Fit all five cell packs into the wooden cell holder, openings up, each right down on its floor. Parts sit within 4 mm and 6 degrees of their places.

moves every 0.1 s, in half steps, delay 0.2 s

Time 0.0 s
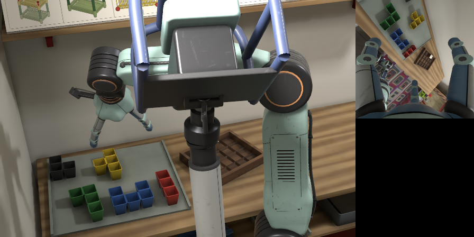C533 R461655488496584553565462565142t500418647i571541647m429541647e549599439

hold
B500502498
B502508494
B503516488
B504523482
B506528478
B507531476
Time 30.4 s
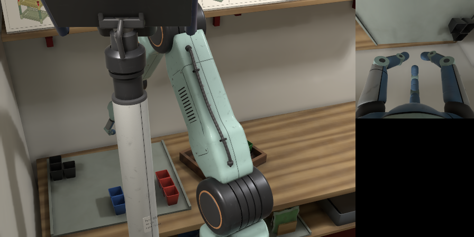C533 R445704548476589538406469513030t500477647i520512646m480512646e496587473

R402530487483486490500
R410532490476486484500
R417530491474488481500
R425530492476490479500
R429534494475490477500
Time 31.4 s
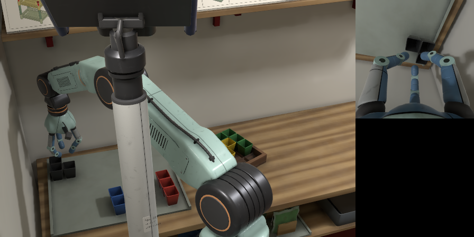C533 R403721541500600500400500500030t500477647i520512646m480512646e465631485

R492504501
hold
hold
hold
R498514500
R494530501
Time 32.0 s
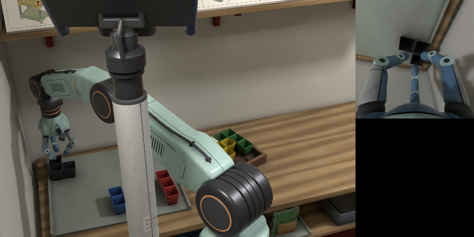C533 R401722541500600500400500498030t500477647i520512646m480512646e463636485

R494540501500500502500
R496544502
R500538502
R500530500
R500520500
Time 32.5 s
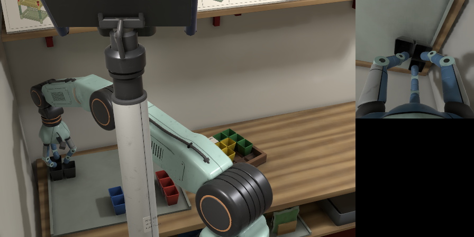C533 R400732542500600500400500498030t500477647i520512646m480512646e462643486

R500510500
R500504500
hold
hold
hold
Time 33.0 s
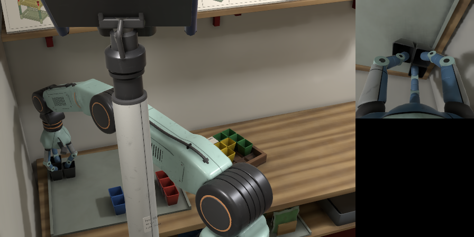C533 R400735541499600500400499498030t500477647i520512646m480512646e462644486

Rt500505500i497498501m504498501
hold
Rt500506500i496498500m504497500
Rt500506500i495497500m505496500
Rt500501499i495497499m502498499
Rt500500499i495497500
Ri495497500
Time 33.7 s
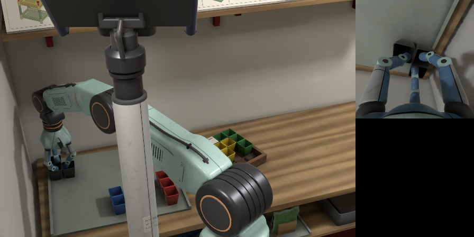C533 R400735541499600500400499498020t500483648i515509647m483510648e462644486

Ri496497500
Ri495497500
Ri495497500
Ri495497500
Rt500503499i496498498m504497498
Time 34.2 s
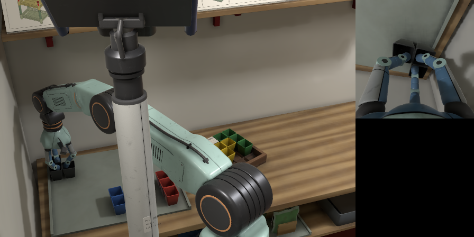C533 R400735541499600500400499498016t500481647i509505647m484510647e462644486

Rt500510495i489494492m513492493
Rt500516492i483490486m520488488
R500492500t500518491i481489485m522487486
R500480500t500515493i485491489m518489489
R500462500t500512495i488493492m514491492
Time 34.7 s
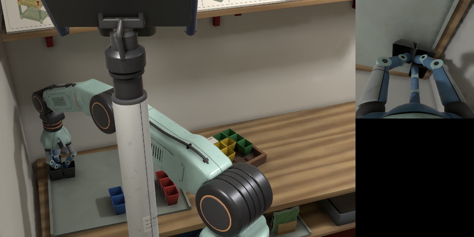C533 R400735541500600500400500498011t500483646i505503645m485509646e462644486

R500444500
R516438502504500502500
R545438505509498507500
R571442506515494512500t500513494i487492491m515490491
R583448505520494518500t500515493i485491489m517489490
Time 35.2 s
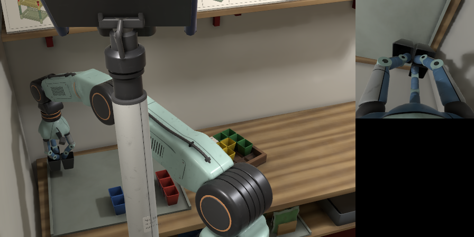C533 R403722542498600502400498498011t500483646i505503646m486509646e466627484

R587454507526494519500t500516492i483490488m519487488
R589464504528494519500t500517491i482490486m520487487
R589470504528496515500
R593470508527496511500t500512494i488493492m514490492
R598472509525494507500
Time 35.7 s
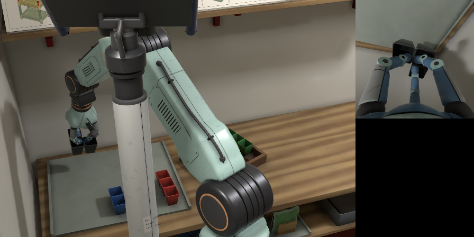C533 R425709545480595524402482490010t500483646i505503646m486509646e485596477

R600476509518496500500i489493492
R600480511511496493500
R600486513507496489500i487492491m515489491
R602490513505496487500t500514493i485491490m517488490
R602492513503496488500t500513494i487492491m515489491
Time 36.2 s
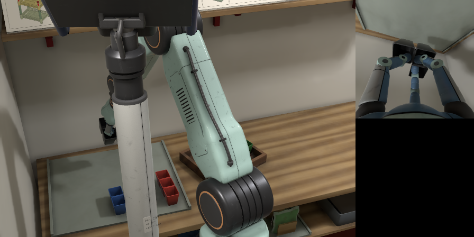C533 R454702548477589540403483482011t500483646i505503646m486509646e500584471

R604494515503496488500t500514493i485491490m517488490
R602496513503498488500t500516492i484490488m519487488
R602498513503498488500t500514493i486491490m517488490
R602500513502496486500t500516492i484490488m519487488
R604502513502496486500t500517491i483489487m520486487
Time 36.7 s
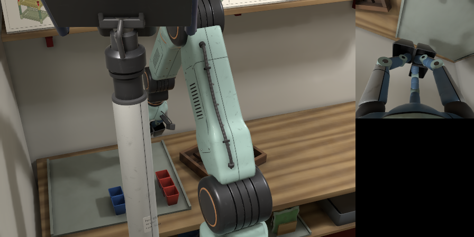C533 R480701552484589542403493478010t500483646i505503646m486509646e511580470

R602504513500496486500
R602506513498496486500
R604508513498496486500
R604510515493496487500
R604514515482496486500
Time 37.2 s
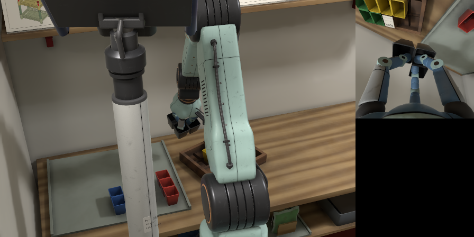C533 R507702555493591542404505474010t500483646i505503646m486509646e520580472

R602516515474496487500
R598518515471496491500
R598524515467494494500
R596532516465494496500
R586538515472496497500
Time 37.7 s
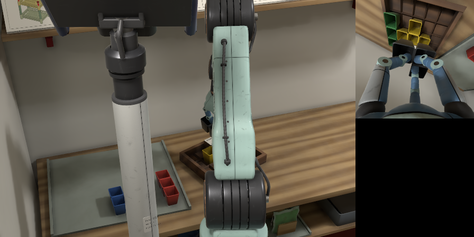C533 R538707559500598519406507466010t500483646i505503646m486509646e530587482

R570544511482496500500t500515493i486492490m516488490
R547542507490496501500t500512494i489493493m513490492
R526536503
R512526501
R504514500500500498500
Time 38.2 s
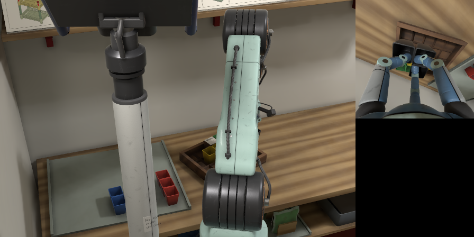C533 R554718561500600503408501462011t500483646i505503646m486509646e539599494

R500506500
hold
R500500500
hold
hold
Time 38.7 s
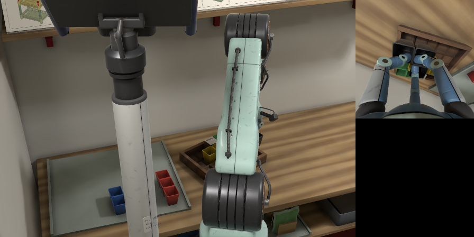C533 R555720561501600502408501462011t500483646i505503646m486509646e539601495

R500510502500504500500
R498522502500506500500
R498534502
R500540500
R500540500
R500538500
R500530500
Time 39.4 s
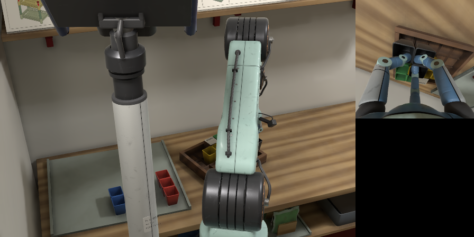C533 R555728561501600502407501464011t500483646i505503646m486509646e540606498

R500524500
R500516500
R500510500
R500506500
hold
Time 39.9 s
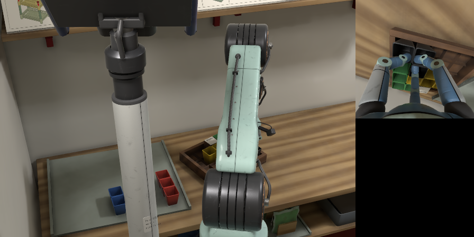C533 R555734561501600502407501464011t500483646i505503646m486509646e541609500

hold
Rt500510495i492495495m510491494
Rt500503498i497498498m503497498
Rt500499500i501501500m499501500
Rt500497500i503502500m497502500
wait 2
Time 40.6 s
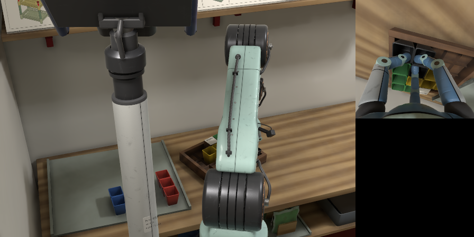C533 R555735561501600502407501464014t500481646i507504646m484510646e541609501

hold
Rm500499500
Rm502499500
hold
Rm502499500
R500498500t500498500i502501500m499500500
R500486500t500497500
R500470500t500498500
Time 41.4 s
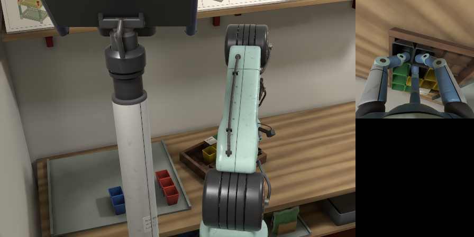C533 R555735561501600502407502464017t500479646i509505646m484510646e541609501

R496454496t500501500i508505500
R489440493504502500500m499500500
R470430481514502498500i507504501
R448430467522500498500
R431444455528500499500
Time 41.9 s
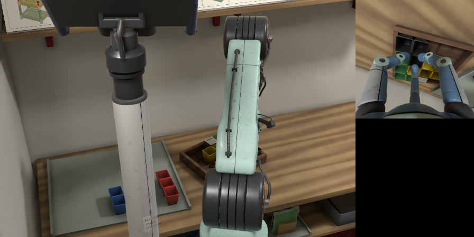C533 R552721560501600508406504465025t500479646i516509646m482510646e538598493

R422458450528500501500
R418468449516500502500
R412476449505500506500
R410486449497500506500
R408492448493500507500
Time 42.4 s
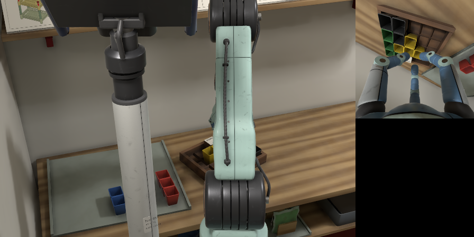C533 R530710547501596526406510467026t500479646i518510647m482510646e526581475

R406500448490500505500
R408508448489500505500
R410516451478500502500
R415526455470500499500
R428536464474500499500
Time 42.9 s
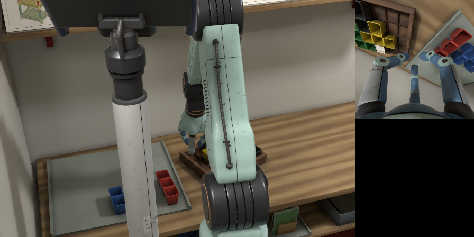C533 R505710532498599516406503467026t500479646i518510647m482510646e517579470

R445542472480500498500
R466540482488500499500
R483534490
R494522497498500500500
R498512498
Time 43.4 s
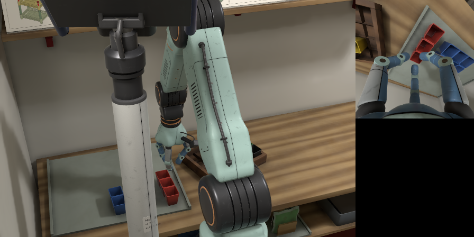C533 R493720525500600501406500467026t500479646i518510647m482510646e509585477

hold
hold
hold
R496514502500498500500
R490530503
R490542501500498500500
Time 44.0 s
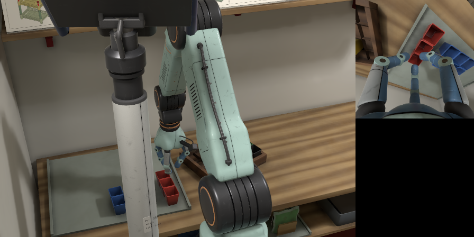C533 R492723524500600500406500466026t500479646i518510647m482510646e508587479

R494544501
R498538500
R500530502
R500520502
R500512500
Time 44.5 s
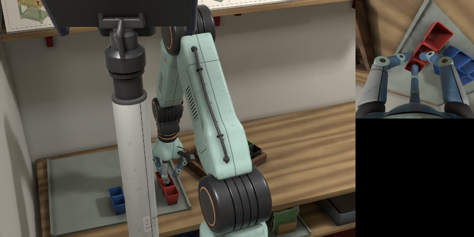C533 R491733525500600500406500465026t500479646i518510647m482510646e505594485

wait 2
Rm499500500
hold
Rt500504500i496498500m504498500
Rm504498500
Rt500504500i495497500
Rt500504500i495497500m504498500
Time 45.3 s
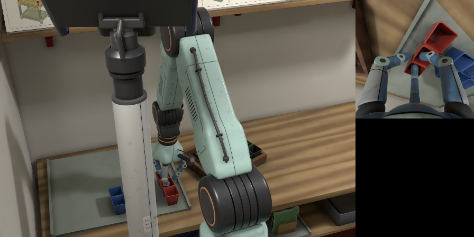C533 R491735525500600500406500465023t500481646i517509647m483510646e505595486

Rt500504500i495497500m504498500
Rt500504500i495497499m504498500
Rt500504500i495497499m504497500
Rt500501500i498499499m501499499
Rt500506497i490495495m509495495
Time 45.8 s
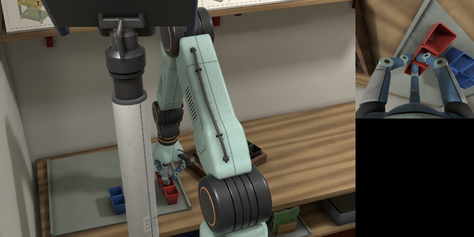C533 R491735525500600500406500465011t500486647i511506647m488507647e505595486

Rt500512493i482490488m517491489
R500498500t500516490i478487484m521488485
R500488500t500515491i479488485m520489486
R500474500t500514492
R502454500t500508496i486492491m514493492
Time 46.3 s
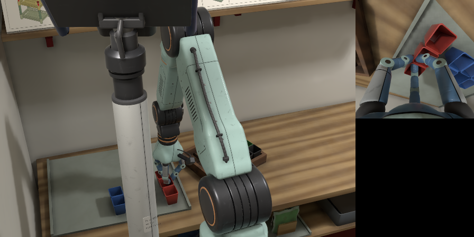C533 R491734525500600500406500465006t500489645i509505646m489506645e505594486

R504440500500502500500
R519434504502512502500
R535436510506524503500t500509495
R544450513511530505500
R546466515513530505500
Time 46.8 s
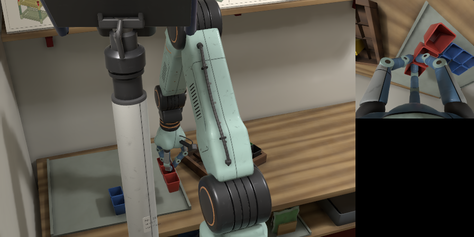C533 R494718526499600503403499474007t500488645i509505646m489506646e510584476

R546478515511532505500
R548482515509534505500
R550486517506534503500
R552488516504534504500
R552492518502534504500
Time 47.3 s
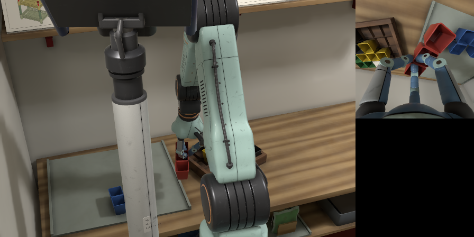C533 R507712531497599513400496505007t500488645i509505646m489505646e518579471

R550494519502534504500
R550496517502534504500
R552496516500536504500
R550500517500534504500
R550504519500534504500
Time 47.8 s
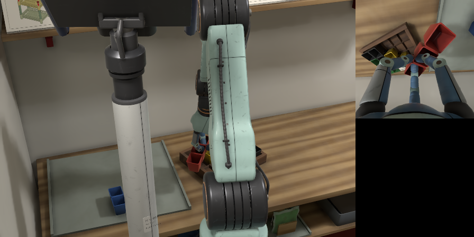C533 R522710535497599516408492537007t500488645i509505646m489505646e523579472

R552506518498534504500
R552508518496534504500
R550512517493534507500i485493491m514494492
R546516517489530507500
R540518516489526505500
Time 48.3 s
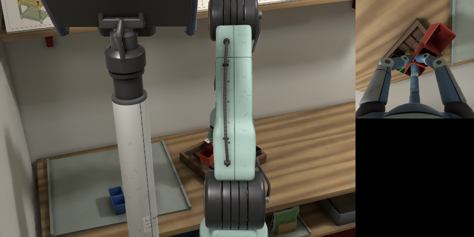C533 R535712540497599513425489565007t500488645i509505646m489506646e530583477

R534522512490524505500
R525526509494518503500
R515526506498510500500
R508518503
R502510500500502500500
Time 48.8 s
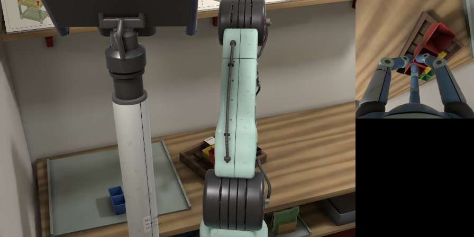C533 R543718543495600507439492579007t500488645i509505646m489506646e535589484

hold
hold
hold
R500510502498498502500
R500524504498498504500
R502536504
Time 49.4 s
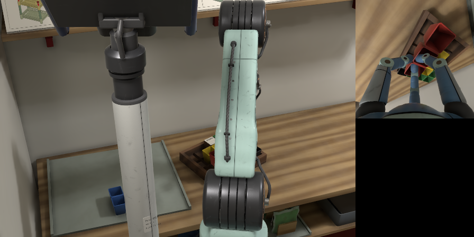C533 R544720543495600506439492579007t500488645i509505646m489506646e535590486

R502542500
R500542500t500509496m515495492
R498538500
R500534500
R500526500
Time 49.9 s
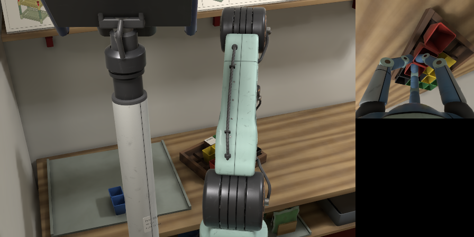C533 R544732544494600506439492579007t500488645i509505646m490506646e537597492

R500516500
R500510500
R500506500
Rt500510495i482492489m517493490
R500504500t500511494i480491487m519491488
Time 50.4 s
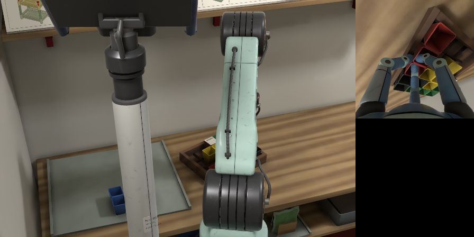C533 R544735544494600506439492579007t500489645i510505646m490506646e537599494

Rt500513493i478489485m521490487
Rt500510495i483492489m516493490
Rt500503499i494497497m506497497
Rt500499500i501500500m499501500
Rt500496500i503501500m497502500
Rt500495500i504502500m496502500
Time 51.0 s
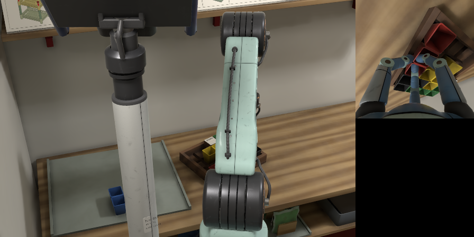C533 R544735544494600506439492579008t500489645i510506647m489507646e537599494

hold
Rt500495502m498501500
Rt500495502
Rt500495502
Rt500494502
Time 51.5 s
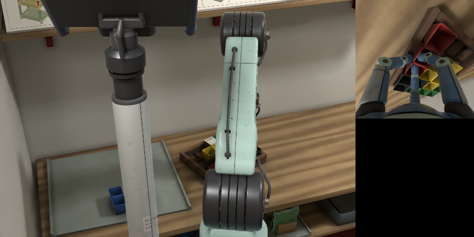C533 R544735544494600506439491579015t500487644i514508647m485509646e537599494

hold
Rt500494503
Rt500494503
R500500500t500487503i506504500m495503500
R500490498t500484504
R500476498t500484504i506504500m495503501
R498454498t500495501
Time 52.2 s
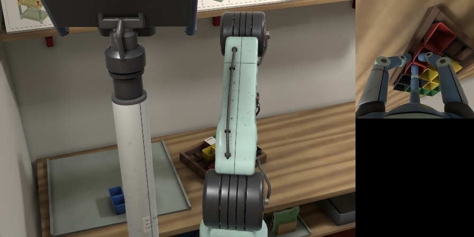C533 R544734544494600506439492579028t500476646i518510647m482511646e537599493

R491438495500498500500t500504499
R470430483508494497500t500506498
R447428474515492494500t500505499
R428436464519488492500
R417450457521486492500
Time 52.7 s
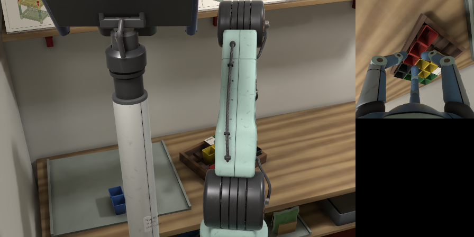C533 R537718541496599512436488576033t500474646i521512647m480512647e532586481

R413466455513484495500
R411474455506482499500
R409480456500482502500
R409486456496484502500
R406494454494482503500
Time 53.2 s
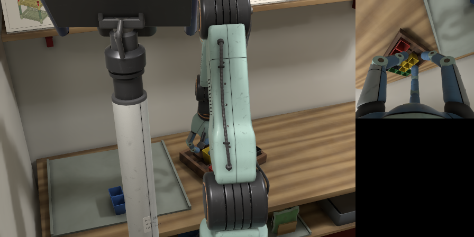C533 R514708529497597522425483564032t500476647i521512647m480512647e521575465

R404500454494482503500
R404508454492482501500
R407514456488482499500
R407524458481482496500
R411532459475484491500
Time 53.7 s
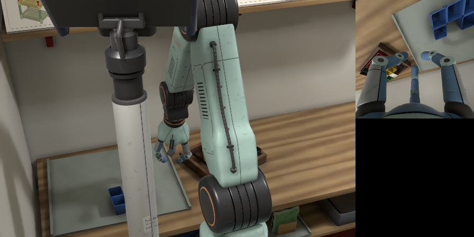C533 R489709516494599516415487552032t500476647i521512647m480512647e512575461

R426542468479486492500
R445546476485490496500
R468542485492494497500
R485534494
R494522497
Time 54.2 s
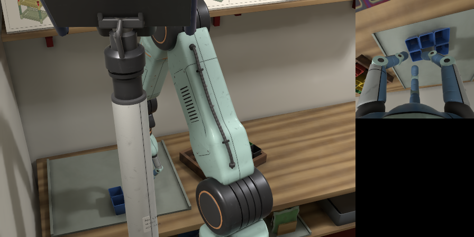C533 R472719508501600500410500543032t500476647i521512647m480512647e499583469

R498510498
hold
hold
R498516502
R494532505
R494540505
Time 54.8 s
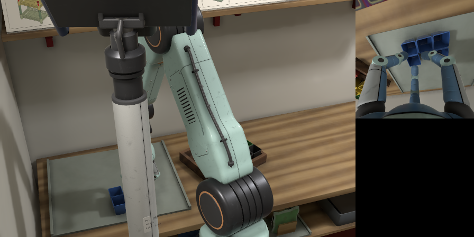C533 R471722507500600500410500543032t500476647i521512647m480512647e497585471

R496542502
R498540500500498502500
R500532498
R502518500
R500510500
